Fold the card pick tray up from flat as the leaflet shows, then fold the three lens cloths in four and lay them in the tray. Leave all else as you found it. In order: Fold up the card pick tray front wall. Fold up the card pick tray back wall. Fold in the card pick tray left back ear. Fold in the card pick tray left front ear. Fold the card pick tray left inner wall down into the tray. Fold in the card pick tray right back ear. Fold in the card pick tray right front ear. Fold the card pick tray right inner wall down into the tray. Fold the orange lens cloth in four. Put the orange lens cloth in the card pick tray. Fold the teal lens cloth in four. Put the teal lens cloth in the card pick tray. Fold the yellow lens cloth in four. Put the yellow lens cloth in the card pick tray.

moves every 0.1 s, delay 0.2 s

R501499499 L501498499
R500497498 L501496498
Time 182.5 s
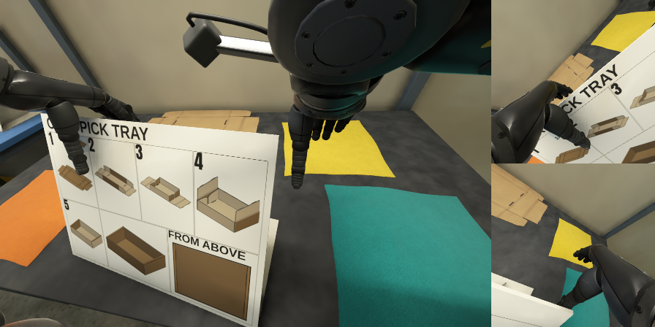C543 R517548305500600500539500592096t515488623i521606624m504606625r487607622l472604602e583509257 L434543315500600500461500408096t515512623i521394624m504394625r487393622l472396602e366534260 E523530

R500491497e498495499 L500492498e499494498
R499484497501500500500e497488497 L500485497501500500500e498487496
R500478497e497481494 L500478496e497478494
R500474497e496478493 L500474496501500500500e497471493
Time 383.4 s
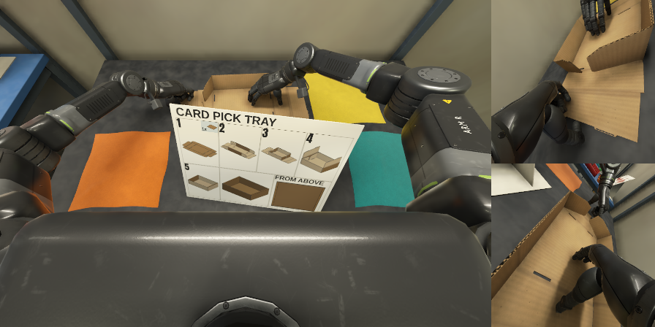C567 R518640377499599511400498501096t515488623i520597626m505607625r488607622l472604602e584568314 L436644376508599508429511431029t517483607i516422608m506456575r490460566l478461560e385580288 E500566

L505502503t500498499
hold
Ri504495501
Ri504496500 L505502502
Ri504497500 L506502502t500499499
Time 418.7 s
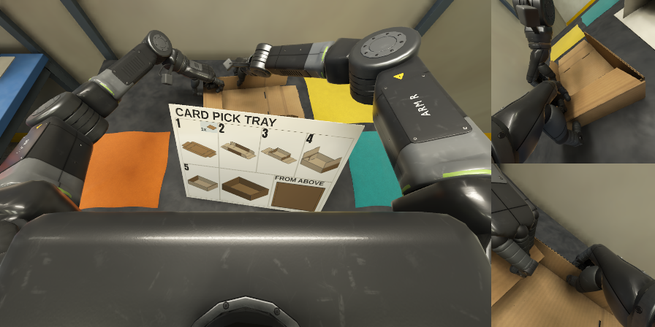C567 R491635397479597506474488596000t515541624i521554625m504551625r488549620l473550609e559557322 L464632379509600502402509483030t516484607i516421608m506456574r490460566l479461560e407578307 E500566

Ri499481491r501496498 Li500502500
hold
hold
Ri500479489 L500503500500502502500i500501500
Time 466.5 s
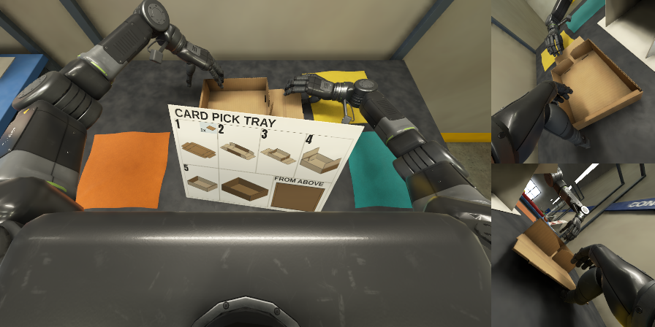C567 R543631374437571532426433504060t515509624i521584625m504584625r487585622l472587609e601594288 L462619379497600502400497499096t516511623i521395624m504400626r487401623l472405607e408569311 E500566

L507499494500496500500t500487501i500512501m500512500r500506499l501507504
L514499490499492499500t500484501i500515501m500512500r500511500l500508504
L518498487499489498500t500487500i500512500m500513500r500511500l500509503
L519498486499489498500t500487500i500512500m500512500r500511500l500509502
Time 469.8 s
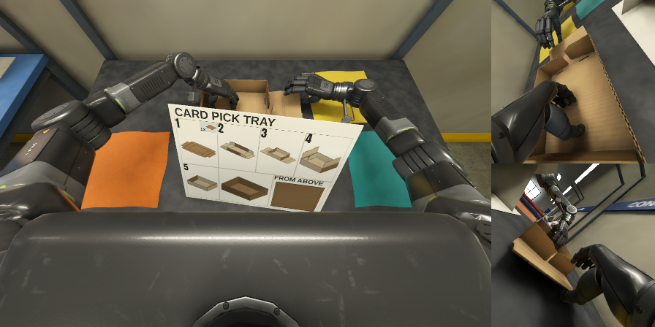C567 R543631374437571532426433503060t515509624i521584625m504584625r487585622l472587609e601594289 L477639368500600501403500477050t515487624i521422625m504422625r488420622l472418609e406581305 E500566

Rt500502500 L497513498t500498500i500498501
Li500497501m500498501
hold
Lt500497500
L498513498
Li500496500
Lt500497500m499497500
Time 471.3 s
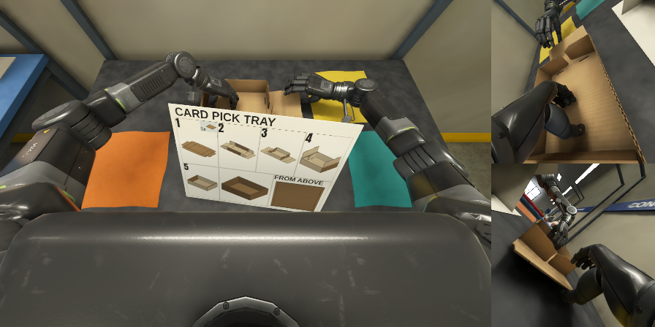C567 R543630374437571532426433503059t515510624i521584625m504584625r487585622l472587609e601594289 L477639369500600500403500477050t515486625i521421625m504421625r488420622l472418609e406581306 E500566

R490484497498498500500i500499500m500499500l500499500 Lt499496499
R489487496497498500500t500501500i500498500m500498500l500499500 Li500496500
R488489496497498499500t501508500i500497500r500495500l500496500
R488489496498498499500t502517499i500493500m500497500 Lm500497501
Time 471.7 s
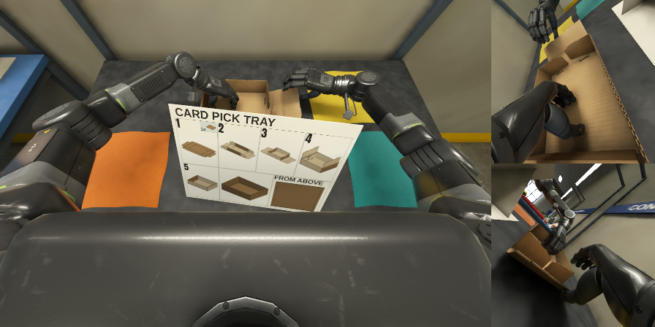C567 R540624373437572530425433502060t515509624i521584625m504584625r487584622l472585609e604591289 L477639369500600500403500477050t515486625i521421626m504421625r488420622l472418609e406582306 E500566

R487490497498498498500t503529496i500488499m500494499
R486491497497497497500t503529495i500487499m500494499l500499500
R485492497495497497500t501492500i500504500m500500501r500501500l500502500
R484492497495497498500t500482502i500507501m500501501r500499500l500499500 Lm500497501
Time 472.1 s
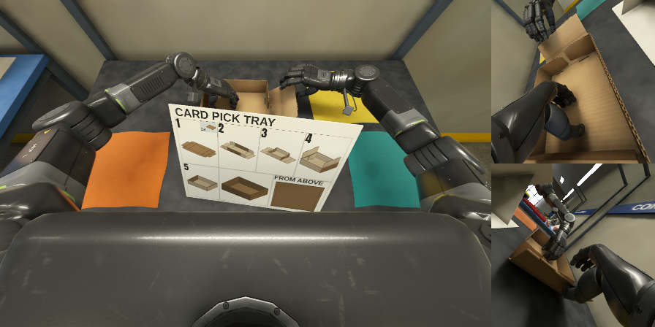C567 R535619371438574526424435502043t515521624i521577625m504580625r488580622l473581609e605589289 L477639369500600501403500477050t515486624i521421625m504421625r488420622l472418609e406582306 E500566

R483493497495497498500t500477503i500508501m500502501r500500499l500501500 Lt499495500
R483494497496497498500t500488501i500501500m500499500l500499500
R483494498496497497500
R483496498496497498500t501499500m500501500r500498500l500497500e495492511
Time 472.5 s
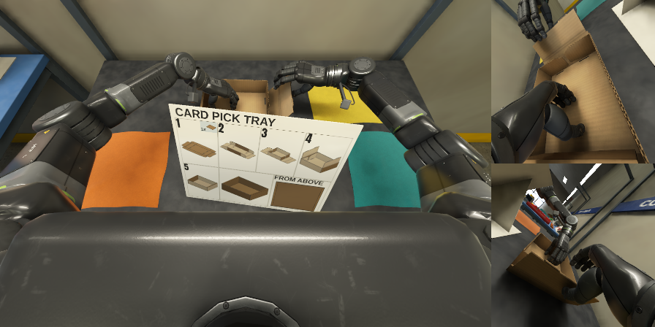C567 R530617370439577519422438503052t515512624i521579626m504579625r488579622l473581609e604587292 L477639369500600501403500477050t515486624i521421625m504421625r488420622l472418609e406582306 E500566

R483496499496496498500t502515499i500495499m500498499r500495500l500494500e494492511
R483497499495497498500t503529497i500489499m500495499l500495500
R483498498495497497500t504540492i500483497m500491498
R484498499496497497500t504535490i500485496m500492498
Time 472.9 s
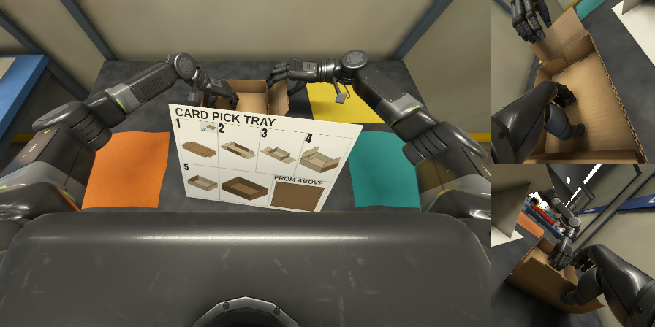C567 R524615368441580513420440502056t514506624i521577625m504578625r488577621l473579609e602585296 L477640369500600501403500477050t515486624i521420625m504420625r488420622l472418609e406582306 E500566

R486499499496497499500t499488502i500509501m500503501r500502500l500503500
R489499500496497500500t498473506
R493500500497498500500t498467506i500514503 Lt499495500i500497501
Rt499479501
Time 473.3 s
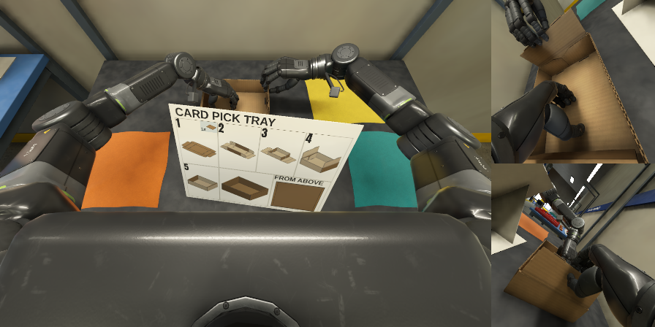C567 R518614367443582505418443503011t517540619i521563623m504571624r488575621l473576609e599583299 L477639369500600501403500477050t515486624i521420625m504420625r488420622l472418609e406582306 E500566

Ri500501500
Rt500496500
Rt500502500
Rt500506500 Li499497500
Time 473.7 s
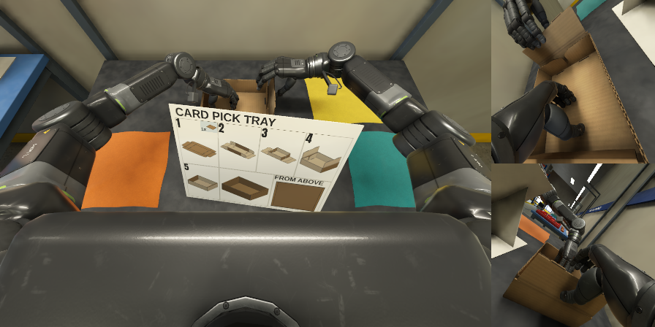C567 R516614367443582502418443503056t514505625i521577625m504576625r487576621l473579609e597583301 L477639369501600501403501477050t515486624i521420626m504420625r488420622l472418609e406582306 E500566

Rt500509500
R499501502t501510500 Lm500498501
Rt501511499
Rt501510499
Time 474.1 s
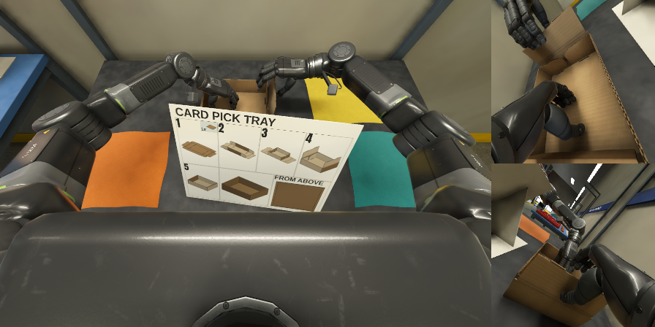C567 R516614367443582502418443503055t514507625i521577625m504576625r487576621l473579609e597583301 L477639369500600501403501477050t515486624i521420626m504420625r488420622l472418609e406582306 E500566

R500500501t500509499
Rt500507499
Rt500506500
Lm501499501
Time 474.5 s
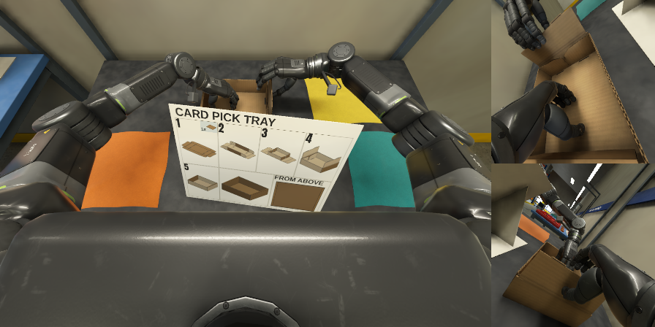C567 R516614367443582502418443503046t515516624i521577625m504576625r487576621l473579609e597583301 L477639369500600501403500477050t515486624i521420625m504420625r488420622l472418609e406582306 E500566

R495499501
R489498500499500501500
R486498500499500500500
R487500500500500499500t500502500
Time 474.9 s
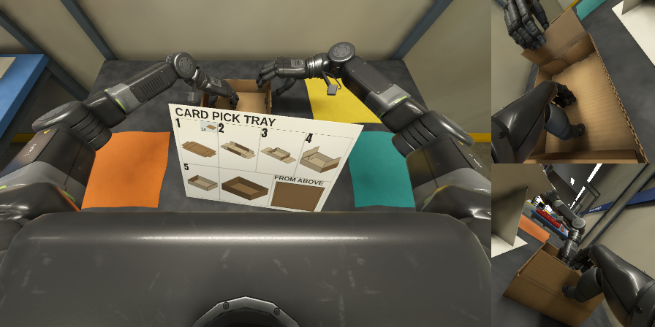C567 R516615367443582502418443503042t515519624i521577625m504576625r487576621l473579609e597583301 L477639369500600501403500477050t515486624i521420625m504420625r488420622l472418609e406582306 E500566

R488501501500500498500 Lt498494500i500498500
R488503501500500498500
R489504501
R489505501t501507499 Lm500498500
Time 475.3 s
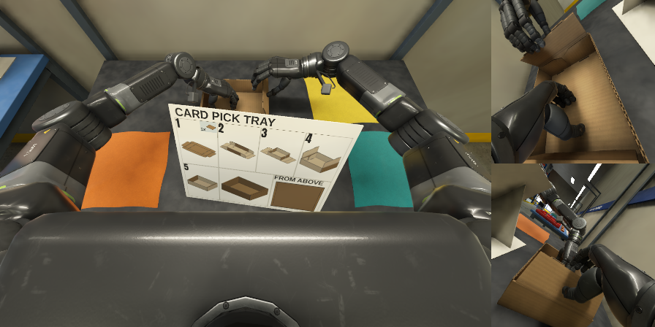C567 R512614367444583502417444503046t514516625i521577625m504576625r487576621l473579609e595583302 L477639369500600501403500477051t515486624i521420625m504421625r488420622l472418609e406582306 E500566

R490506501 Lm500498501
R490507501t501508499
R491507501500500500500t501509499 Li500498501m499498501
R492507500500500499500t501509499
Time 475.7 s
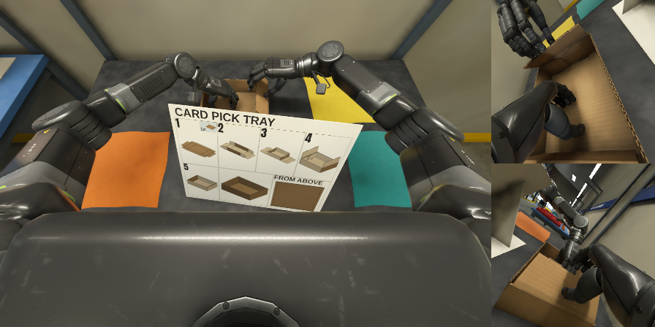C567 R509615367446584502416446503047t515514624i521577625m504576625r487577621l473579609e593584303 L477639369500600501403500477051t515486625i521420625m504421625r488420622l472418609e406582306 E500566

R494506500t501507500
R496504500499500499500
R498503501t500502500 Li501499500
R499502501500500500500t500500501 Lt498494500
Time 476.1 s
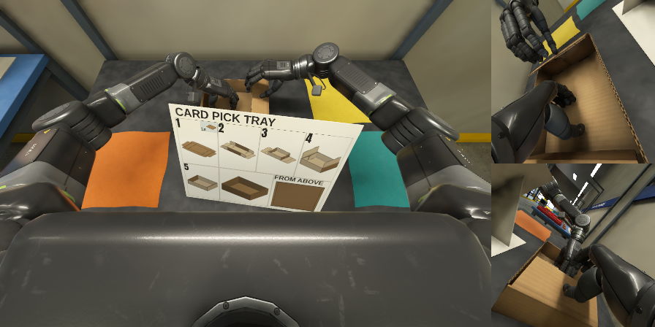C567 R507617367447585502416447503040t515521624i521577625m504576625r487577621l473579609e592584304 L477639369500600501403500477051t515486625i520420626m504420625r488420622l472418609e406582306 E500566

Rt500498500
Rt500497501
Rt500498500i500497500m500498500r500498500l500498500 Lt498494499
R501503500t500502500i500498500m500499500
R502505500t500511498i500495499m500497499r500496500l500495500 Li501500500
R504505500t502524493i500488498m500494498
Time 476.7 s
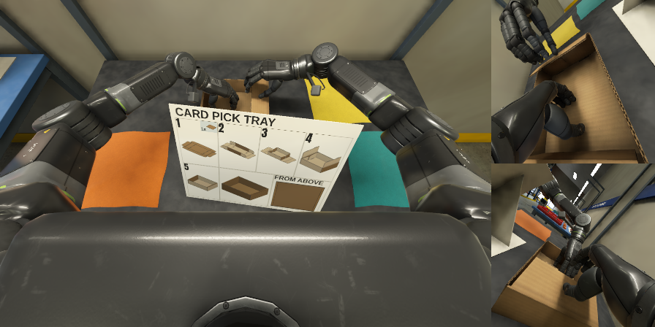C567 R507617367447585502415447503039t516522624i521576625m504576625r487576621l473579609e592584304 L477639369500600501403500477051t515486625i521420626m504420625r488420622l472418609e406582306 E500566

R504505501t502525492i500487497m500493498r500496500l500496500
R505504501t503529487i499483496m500490498r500496500l500497500
R505504501t502516494i499489497m500492499r500495500l500495500e503498499
R505504500t500505500i500494499r500494500l500494500
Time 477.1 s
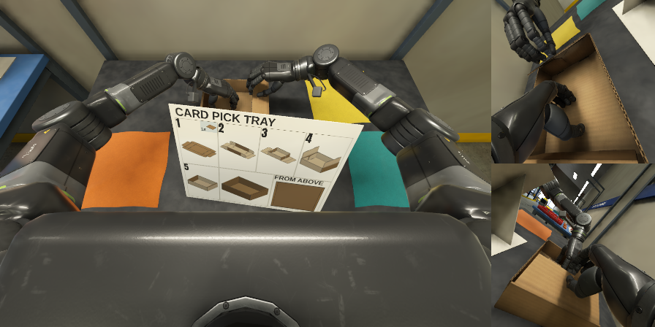C567 R508618367447585502415447503010t517543619i521565623m504570624r488572621l473574609e592585303 L477639369500600501403500477051t515486624i521420625m504420625r488420622l472418609e406582306 E500566

R505504501t499496504i500496500m500498501r500494500l500494500 Li501501501m500499501
R505504501t499493504i500497500r500495500l500495500
R505504501t499490505i500499500r500495500l500495500
R506504501t499488505i500501501m500500501 Li501501500
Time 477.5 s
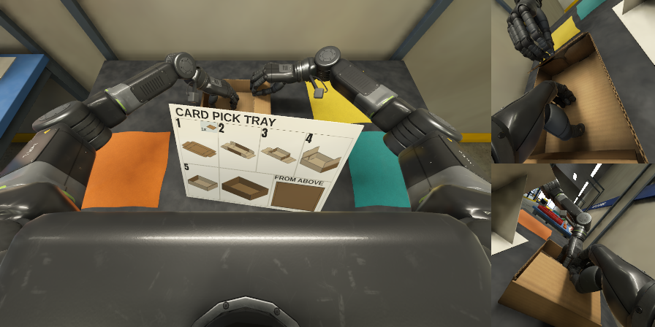C567 R509619367447585502416447503000t517553616i521561623m504563623r488565621l473567609e593584303 L477639369500600501403500477051t515486624i521420625m504420625r488420622l472418609e406582306 E500566

R505504501 Lt498494500
R505504501500500498500t499493503i500500501
R503504501t500498502i500498500m500498500r500499500l500499500 Lt498495500m499499500
R503503501500500497500t500500501i500497499
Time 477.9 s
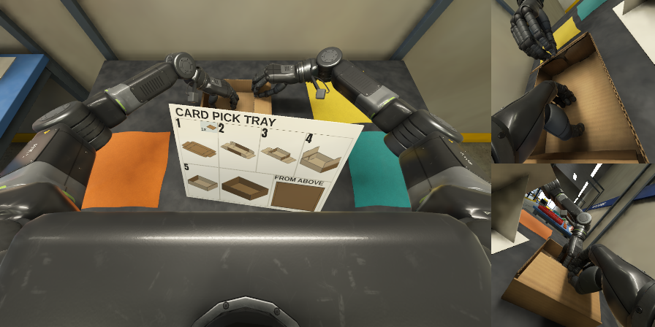C567 R511620367447585502416447503003t516545620i520562624m504564625r488560621l473562609e594584302 L477639369501600501403501477049t515485624i521420626m504421625r488420622l472418609e406582306 E500566

R502503501500500497500t500501500i500497499m500498499r500498500l500498500 Li501501500
Rt500501500i500496499m500497499
Rt500502499
R500500501t500503499i500496499
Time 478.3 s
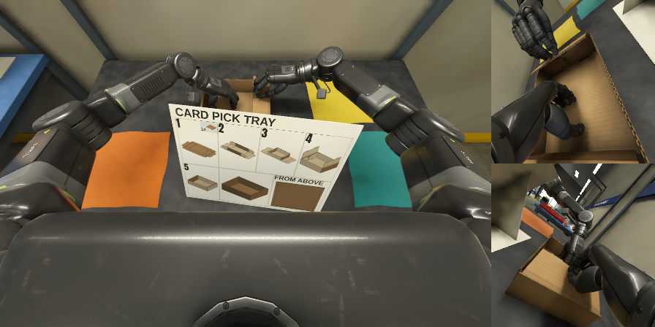C567 R512621367449586502414449503000t516547621i520560624m504562625r488559621l473561609e594584302 L477639369500600501403500477049t515485624i521420625m504421625r488420622l472418609e406582306 E500566

R499499501500500496500t500504499i500495499m500498500r500501500l500501500 Lt498496500
R499499501500500492500t500505499
R498500501499500490500t501506498i500494498m500498500
R499500501499500492500t501506497i500493498m500497500 Lm500499501
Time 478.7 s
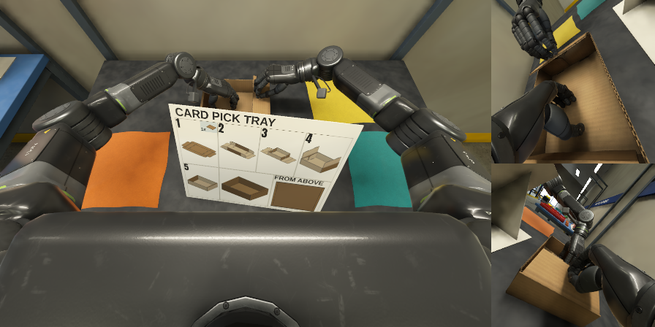C567 R512621367451587502413451503000t516548620i521559624m504559624r488558621l473560609e594583303 L477639369500600501403500477049t515485624i521420625m504421625r488420622l472418609e406582306 E500566

Rt499486504i500500501m500501502 Lt499496500
Rt499486504i500500501
R500500501m500502501 Li500501500
R499500501500500497500t499494501m500501500
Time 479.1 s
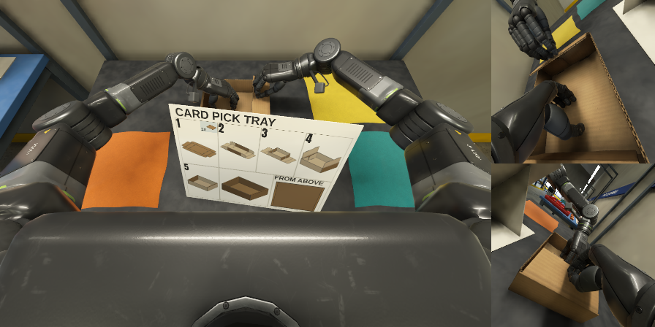C567 R512620367460591501409460503000t516547621i521558625m504557624r488559621l473561609e594580305 L477639369500600501403500477049t515485624i521421625m504421625r488420622l472418609e406582306 E500566

R497500501500500492500t499494501m500501500 Lt498497500
R496501500500500487500 Li500501500
R495500500500500485500t500498501 Lm501498501
R495501500499500485500t500501500 Lt499497500
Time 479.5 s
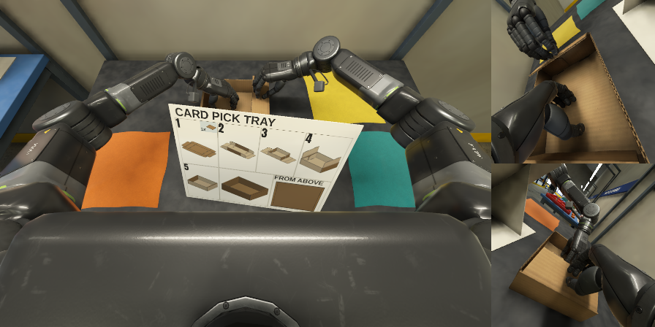C567 R512620367463593501407463503008t515536624i521559625m504559625r488559621l473561609e594578305 L477639369500600501403500477049t515485624i521421625m504421625r488420622l472418609e406582306 E500566

R494502501499500484500
R494503501499500482500
R493504501500500481500
R494504501500500482500i500501500e482479514
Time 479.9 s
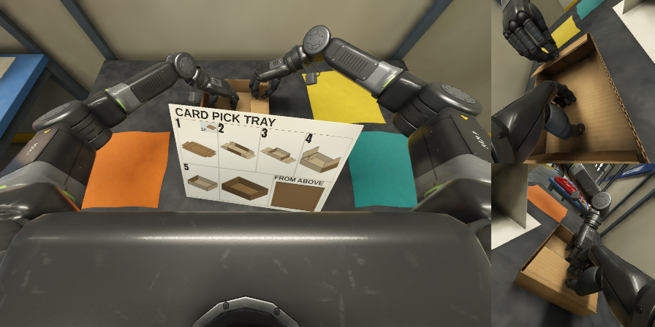C567 R511621367483598500402483503009t515534624i521559625m504559625r488559621l473561609e591572310 L477639369500600501403500477049t515485624i521421625m504421625r488420622l472418609e406582306 E500566

R495505501500500483500
R496504501499500484500 Li499501500
R496505501499500484500t500499500i500502501m500501500r500501500l499501500
R497504500500500487500t500498500i500504501m500503500r500503500l499503500
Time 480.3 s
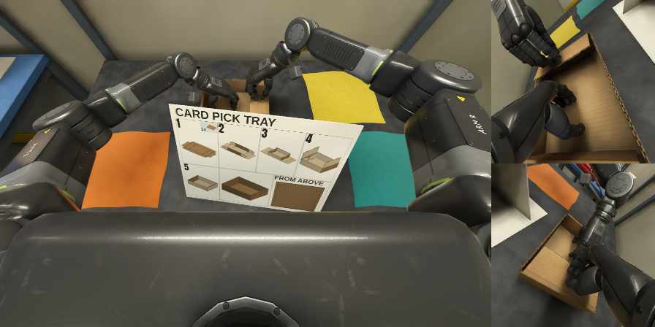C567 R510622367507600500400507503009t515535624i521558625m504559625r488559621l473561609e584564315 L477639369500600501403500477049t515485624i522421625m504421625r488420622l472418609e407582306 E500566

R499504500500500490500t500499500i500503501m500501500r500501500l500501500 Lt498498500
R502502500t500496500i500507500m500504500r500504500l500504500
R503501500t500499500i500505500m500501500r500501500l500501500
R504500500t500494500i500510500m500505500r500505500l500505500
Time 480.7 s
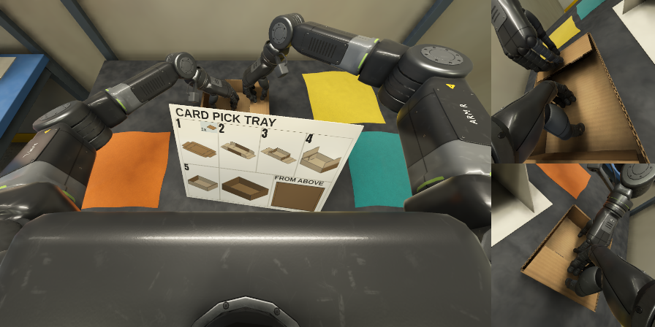C567 R509624367524597499403524503012t515533624i521560625m504561625r488561621l472563609e577560318 L477639369500600501403500477049t515485624i521421625m504420625r488420622l472418609e407582306 E500566

R504499500t501498500i500506501m500501500r500501500l500501500
R503499500t501494500i501510500m500506500r500506500l500506500 Lm500498501
R503500500500500501500t500499500i501506501m500502500r500502500l500501500
R503500500t500494500i501511500m500506500r500507500l500506500 Lt498499500
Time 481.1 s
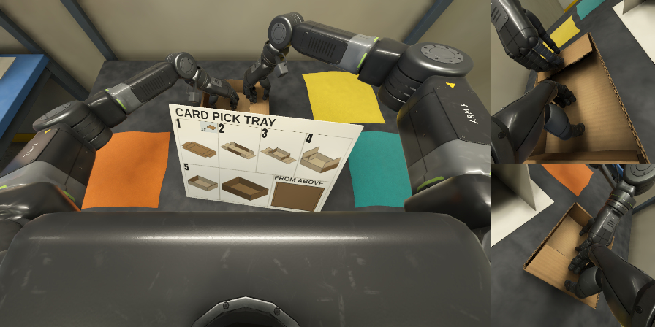C567 R511624367526597499403526503021t515529624i521566625m504564625r488565621l473567609e578560318 L477639369500600501403500477049t515485624i521421625m504421625r488420622l472418609e407582306 E500566

R504500501500500501500t500498500i500506501m500501500r500501500l500501500
R504500500500500501500t500493500i500510500m500506500r500506500l500507500 Li500501501
R504500500500500502500t500498500i500505500m500502500r500501500l500502500
R503500500500500502500t500493500i499509500m500507500r500507500l500507500
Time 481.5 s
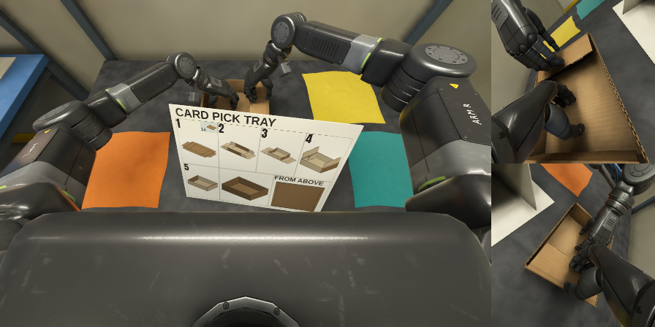C567 R512623367525597499403525503031t515525624i522573625m504569625r487570621l473571609e579560318 L477639369500600501403500477049t515485624i521421625m504421625r488420622l472418609e407582306 E500566

R503500500t500498500i499504500m500502500r500502500l500501500
R503500501500500501500t500493500i499509500m500506500r500507500l500506500 Lm500498500
R504500501500500502500t500498500i500504500m500501500r500501500l500501500
R504500501t500493500i500508500m500506500r500506500l500507500 Lm500498500
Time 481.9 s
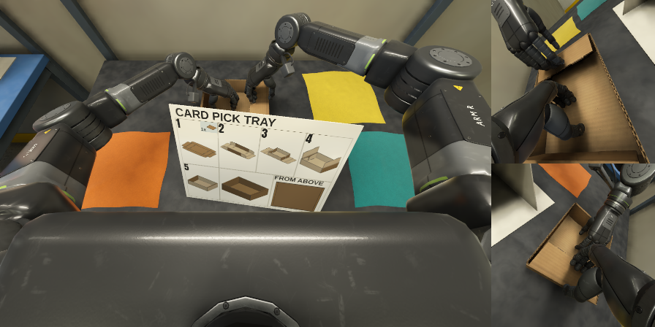C567 R513623367523597499403523503042t515519624i521579625m504575625r487575621l473577609e581561317 L477639369501600501403501477049t515486624i521421626m504421626r488420622l472418609e407582306 E500566

R503500500t500499500i500503500m500502500r500501500l500502500 Lt499499500
R502500500t500495500i500506500m500506500r500506500l500505500
R502500500500500501500i500504500r500504500 Li500499500
hold
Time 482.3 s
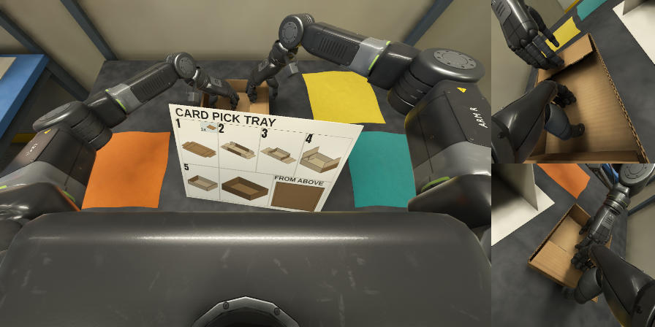C567 R514623367521598499402521503053t515514624i521585625m504579626r487580621l473582610e582561316 L477639369501600501403501477050t515486624i521422626m504419625r488420622l472418609e406582306 E500566

R502501501500500501500i500501500 Li500499499m500501500
R502503501500500504500i500499500 Lm500501500
R503506501500500509500i500498501
R504509500501500513500i500497501
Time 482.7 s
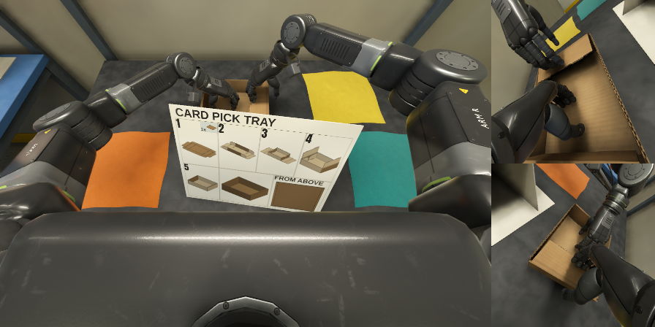C567 R515623367519598499402519503059t515512624i521588625m504583625r487583621l473585610e583561316 L477639369500600501403501477051t515486624i521421625m504419625r488420622l472418609e407582306 E500566

R504510500501500514500i500496500 Lm500502500
R503510500500500512500 Lm500502501
R502510500500500510500 Li501499501
R501508500500500506500e505507496 Lm500502501
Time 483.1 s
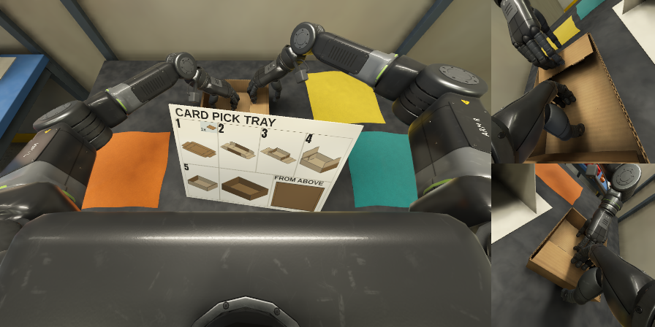C567 R516625367505600500400505503057t515511624i521585626m504582625r487583621l473585610e588567313 L477640369500600501403500477051t515486624i521421625m504419625r488420622l472418609e407582306 E500566

R500505500500500503500 Lt499498500m500502501
hold
Li500498500
R500501501m500502500 Lt499497500m500503500
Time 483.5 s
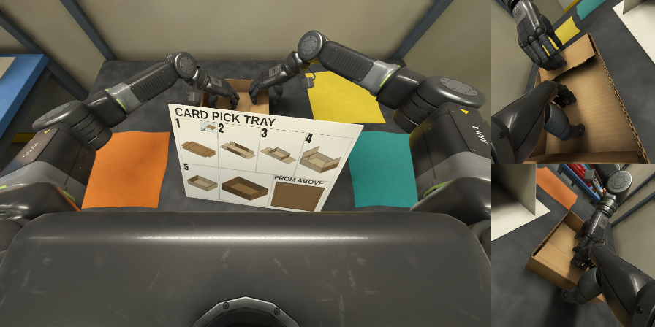C567 R516628367495600500400495503056t515511624i521583625m504582625r487583621l473585610e590570310 L477639369500600501403500477051t515486624i521422625m504420625r488420622l472418609e406582306 E500566

Li500497500
Rt500502500i500497500m500498500r500497500l500498500 Li501497501
R498503500t501508500i500496500
R497506500t501519498i500491500m500495500r500495500l500496500 Lm499503501
R498507500499501498500t502531493i500484498m500490499
R498507501t502531491i500482497m500489499r500496500l500496500
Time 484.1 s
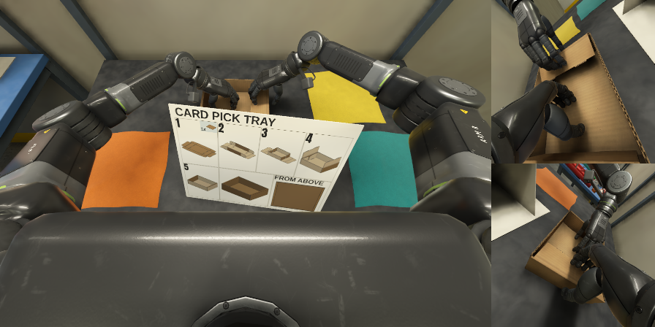C567 R515628367495600500400495503050t515516624i521580625m504581625r487581621l473583610e590570310 L477639369500600501403501477049t515486624i521421626m504422625r488420622l472418609e406582306 E500566

R498506501500500497500t502520495i500487498m500492499r500494500l500493500
R495507500500499497500t501514497m500495500r500492500l500492500
R494508500500498497500t500508499i500497500m500499501 Lt499497501i501496500
R495510500t499505499i500499500 Lm500499500
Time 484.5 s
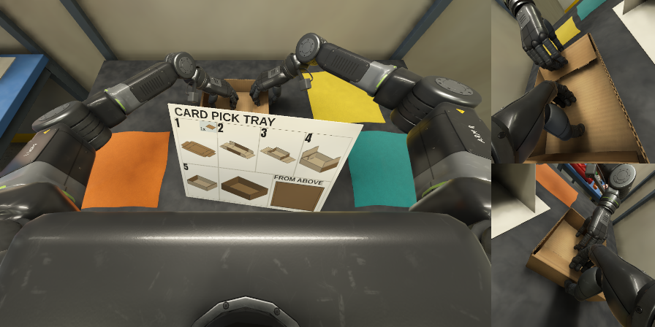C567 R516630367497600500400497504027t516529622i521570624m504572624r487575621l473576610e589570311 L477639369501600501403501477049t515486624i521422626m504423626r488420622l472418609e406582306 E500566

R496511500500498498500t499503500i500502501m500503501
R498511500t500508498m500500499 Lt500497500m501498500
R500511500499498499500t501516496i500497500m500498499 Li500498500
R501510500499498500500t502526491i500490497m500495498
